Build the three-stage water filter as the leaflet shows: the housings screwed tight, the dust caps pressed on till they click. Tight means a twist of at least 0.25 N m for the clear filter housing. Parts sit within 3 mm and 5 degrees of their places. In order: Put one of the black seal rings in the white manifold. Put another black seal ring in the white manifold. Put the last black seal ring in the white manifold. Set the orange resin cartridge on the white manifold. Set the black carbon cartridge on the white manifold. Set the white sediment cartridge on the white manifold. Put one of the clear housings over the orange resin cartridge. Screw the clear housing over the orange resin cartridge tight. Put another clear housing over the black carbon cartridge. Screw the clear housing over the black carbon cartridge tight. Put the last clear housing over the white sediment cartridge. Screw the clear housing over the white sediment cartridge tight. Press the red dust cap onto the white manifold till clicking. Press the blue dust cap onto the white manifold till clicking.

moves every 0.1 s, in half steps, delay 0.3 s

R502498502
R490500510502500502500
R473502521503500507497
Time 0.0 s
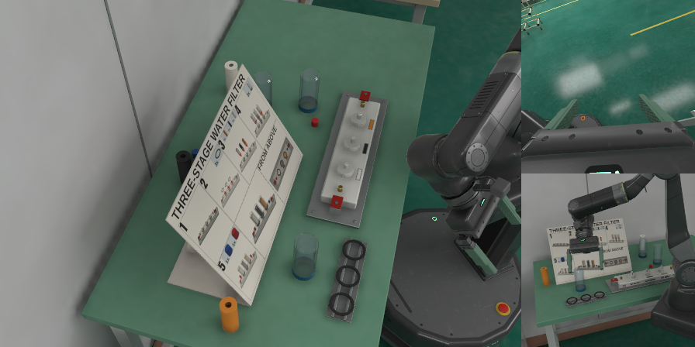C552 R612732383564567463443509418110e632642460

R447506537505498513500
R422512557510498521466
R405526569514498530500
R400542572519496535460
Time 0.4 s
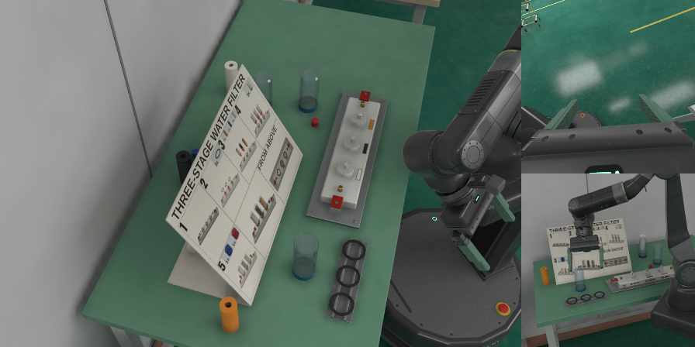C552 R606733387560571464443507418107e631642461

R403560571520494539500
R405574567522494542461
R412584563523496544500
R420594558525494544500
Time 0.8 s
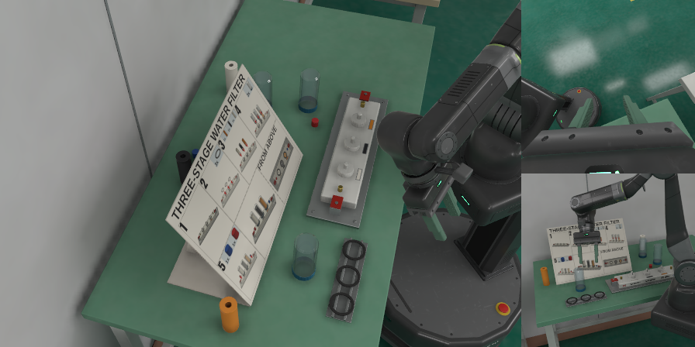C552 R585741401542587475444504417046e627643461

R427602552525494546500
R437608545525494544500
R447612537523494542500
R454616533522494540500
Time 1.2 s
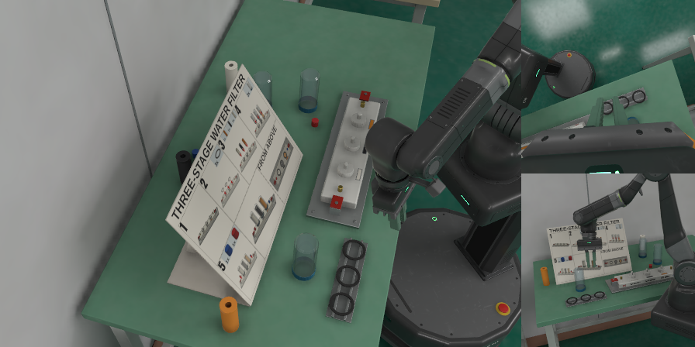C552 R565764415510599494447500415016e621645456

R464616525520494537500
R473614519519496533500
R487596512513496525500
R497570503507496516500
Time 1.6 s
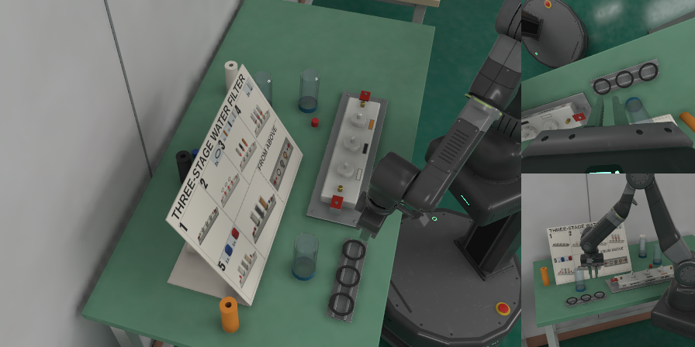C552 R556785421486599509450500414016e612653443

R502538502504498509500
R502514502
hold
hold
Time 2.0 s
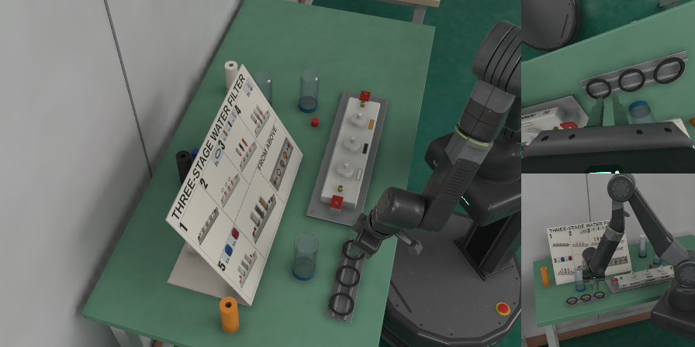C552 R554801422473595516451501413016e604663432

hold
R502500500
R502498502
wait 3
R496510501
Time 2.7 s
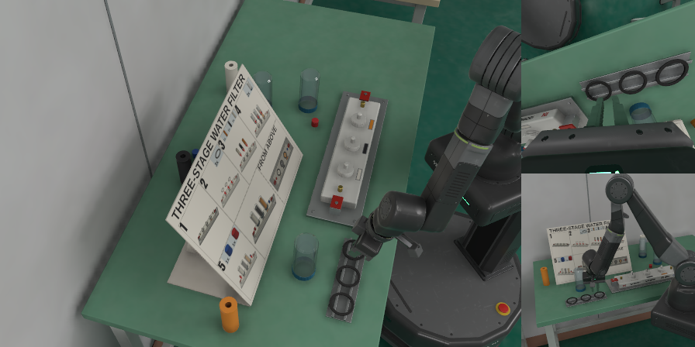C552 R554801422473595516451501413016e604663432

R490522500
R490532500
R493534503
R497526503498500502500
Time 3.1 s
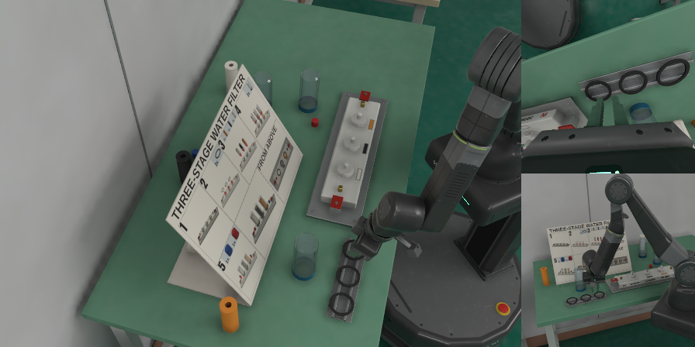C552 R553804422473595516451501413016e602665431

R500516502
hold
R502500502
hold
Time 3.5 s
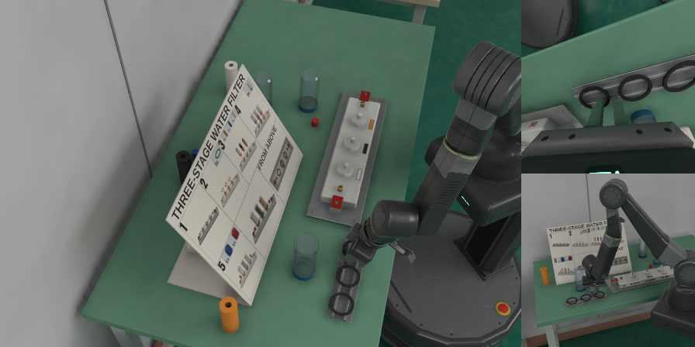C552 R552809422472595515451500413016e597669428

R502498502500500500484
hold
hold
hold
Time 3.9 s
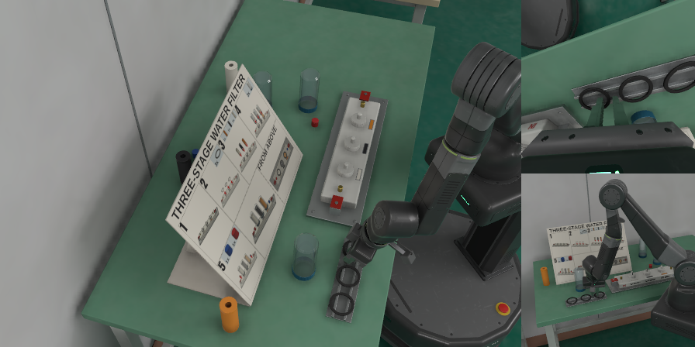C552 R552810422472595515451500413016e597669428

hold
hold
hold
hold
R502478502500498500500
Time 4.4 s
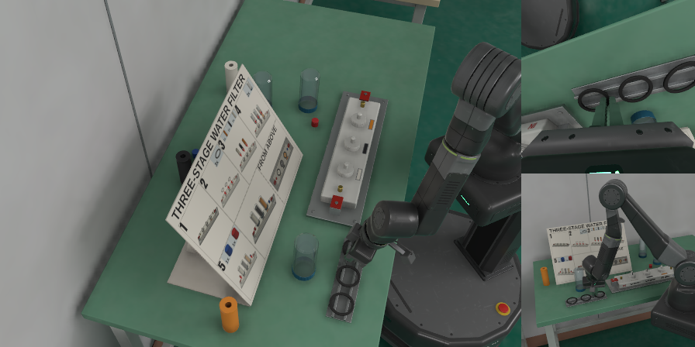C552 R552810422472595515451500413004e597669428

R502454509500496500500
R507430532500488498500
R511418560499480496500
R517422588499474496500
R521438607500470498500
R523458618500468498500
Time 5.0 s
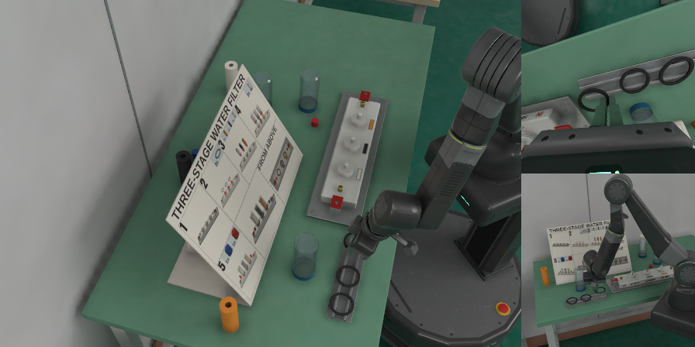C552 R553799426472595513457500410004e605658439

R525470620500466498500
R523482618500464498500
R524490614500464498500
R519496598500470500500
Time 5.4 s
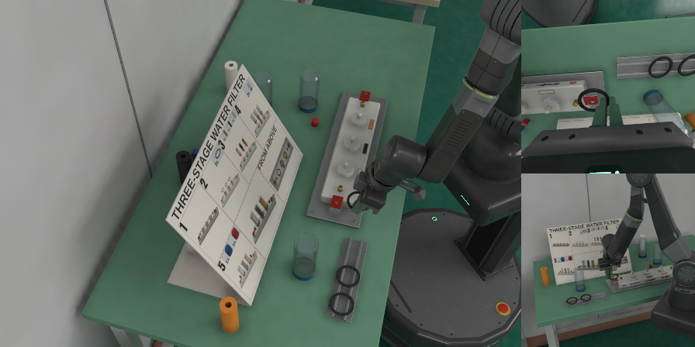C552 R557787449472596506479500402004e612648459

R516496583500474500500
R514498575502476498500
R512498574502478500500
R514500577500478500500
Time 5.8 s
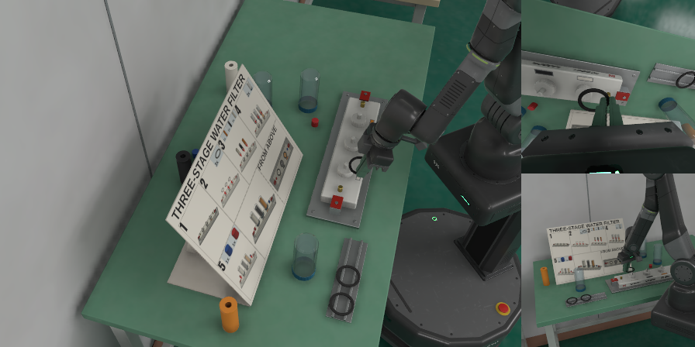C552 R561785472472596498503499400004e614645471

R515500579500476500500
R514500583500474500500
R518502594500474502500
R520504605500472502500
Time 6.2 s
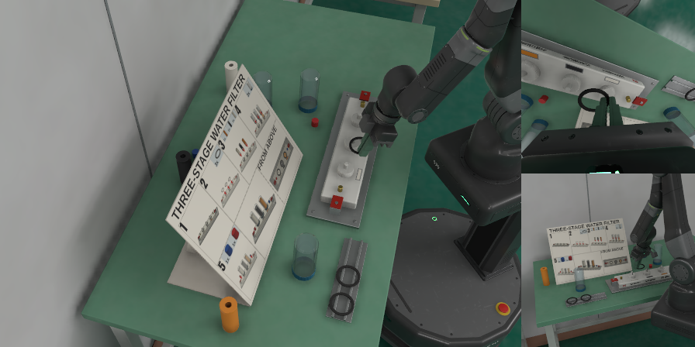C552 R564785488472596493520499402004e616644481

R521514609502472502500
R520526605502474502500
R516532577500482502500
R510532545500488502500
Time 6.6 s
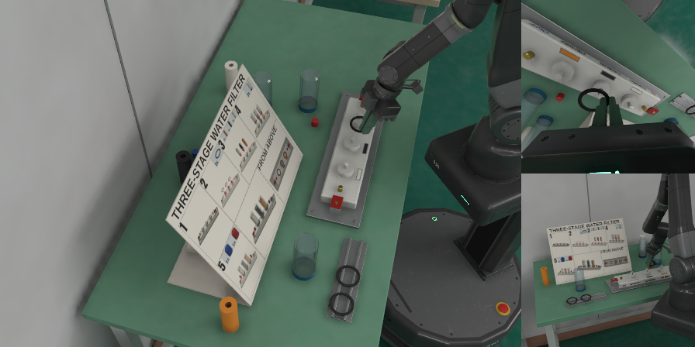C552 R568786509472595487539499408004e614645495

R504522517502494500500
hold
hold
hold
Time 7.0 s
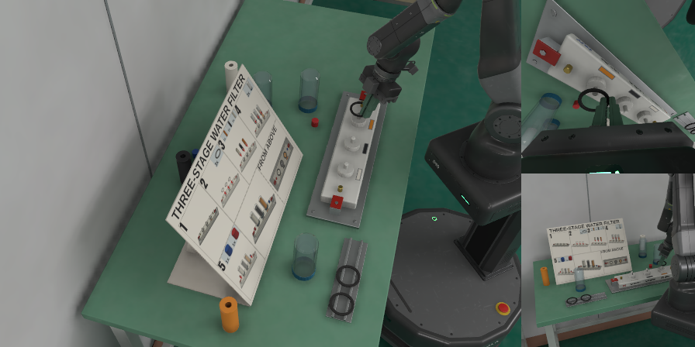C552 R571792524472595483550499413004e608649507

hold
hold
hold
R501500496
hold
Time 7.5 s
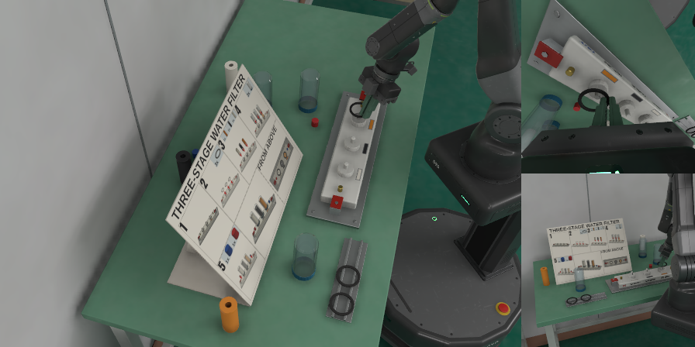C552 R571793524473595484550500413004e608649506

hold
R500498498
hold
R501504496498500498500
R503516495497500495500
R503522495495498495500
R503520495
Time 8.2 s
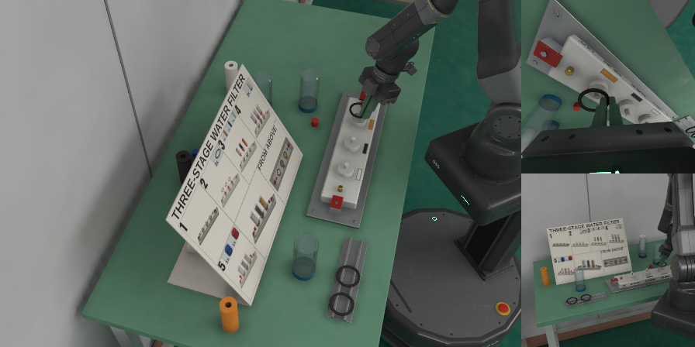C552 R571793523473595484550499413004e607650506

R503516497498500498500
R502512498
R500508498500500500510
R500504498500500500508
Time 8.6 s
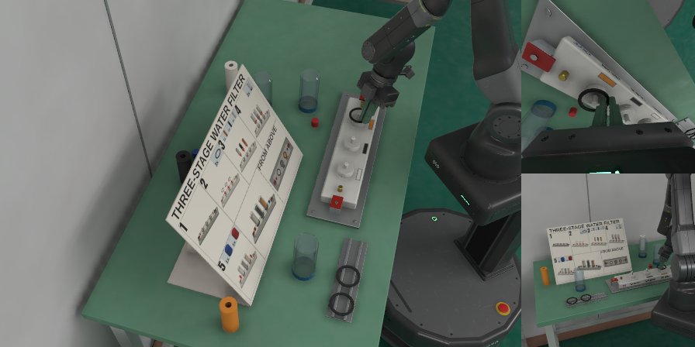C552 R571797523476595481550495414004e602653509

hold
hold
hold
hold
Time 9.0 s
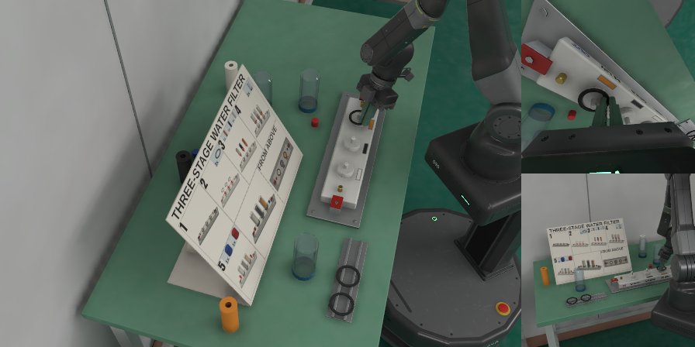C552 R571799522477595481550495414014e601653510

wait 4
R502478498
R500456492
R494448454500506500500
R486454415502512500500
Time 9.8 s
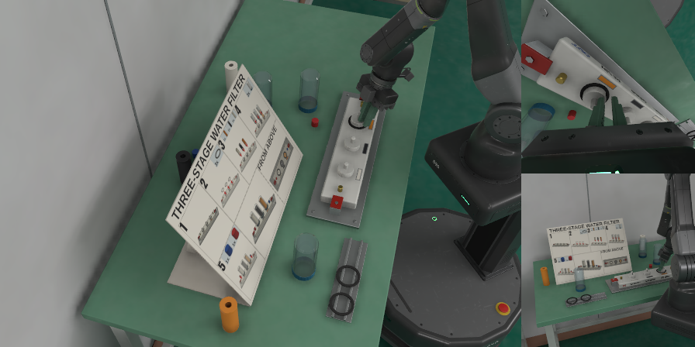C552 R571798523477595481550495414012e603652509

R482464387502516498500
R480476377502518498500
R479484374502520500500
R479488374500520500503
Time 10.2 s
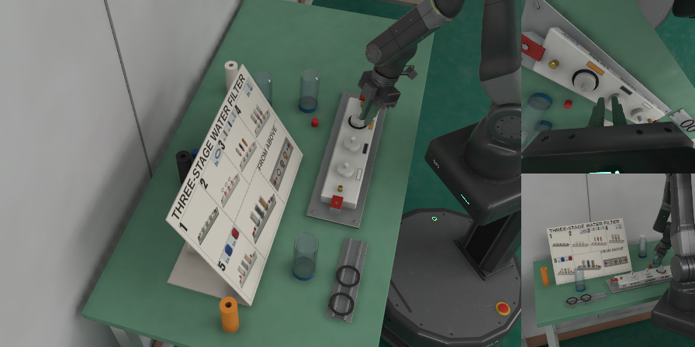C552 R569788511476596483545496411012e612645494

R481494383500520500500
R480498395500520502500
R483498402500520502500
R482500404500518502500
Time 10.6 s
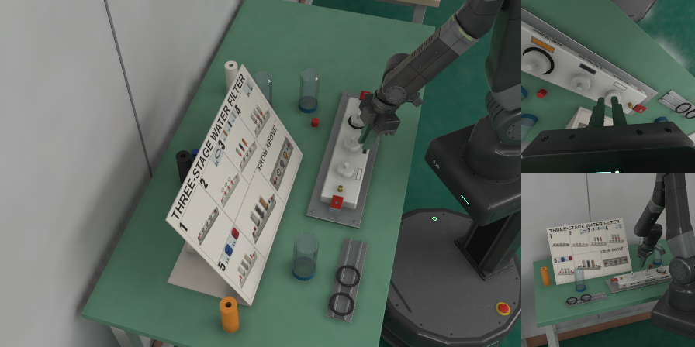C552 R564785481474596489530498405012e616644477

R484504404500518502500
R484508398500520500500
R481508389500522502500
R477512382502522502500
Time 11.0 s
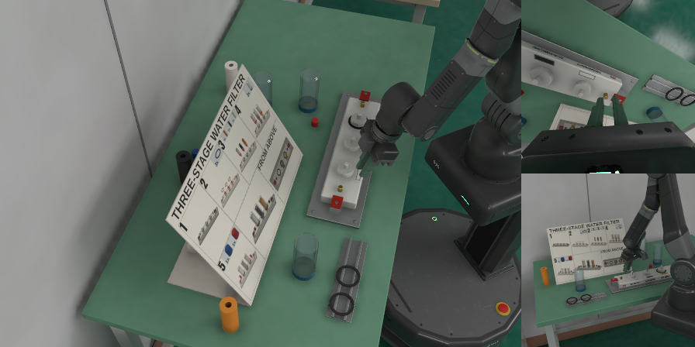C552 R561785463472596493518499402015e615645466

R478516378502522502500
R476522376500522502500
R476526378499522504500
R479534383499520504500
